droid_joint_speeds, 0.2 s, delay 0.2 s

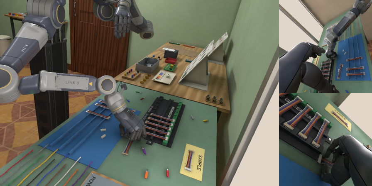R joints 77 50 -109 104 20 -56 47, 466 -240 -3, 2 0 -100, 100 -2 2, 8, tips 12 30 107, 18 62 109, 7 45 63, -10 43 56, -22 42 51. L joints 46 75 -42 144 96 -84 27, 249 40 319, 10 -24 -97, -37 89 -26, 96, tips 15 12 123, 21 -106 124, 4 -106 125, -13 -107 122, -28 -104 102. Torso joints 582. Base. Camera 633 -815 490, -24 87 -44, 94 33 12

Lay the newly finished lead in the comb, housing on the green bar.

[0.00, 0.00, 0.00, -0.01, 0.00, 0.01, -0.01, 0.93, 0.013, 0.004, -0.005, 0.000, 0.005, -0.003, 0.000, 0.000, 0.016, 0.000, -0.006, 0.018, 0.002, -0.005, 0.019, 0.00, 0.00, 0.00, 0.00, 0.00, 0.00, 0.00, 0.00, 0.000, 0.000, 0.000, 0.000, 0.000, 0.000, 0.000, 0.000, 0.000, 0.000, 0.000, 0.000, 0.000, 0.000, 0.000, 0.000, 0.000, 0.000, 0.00]
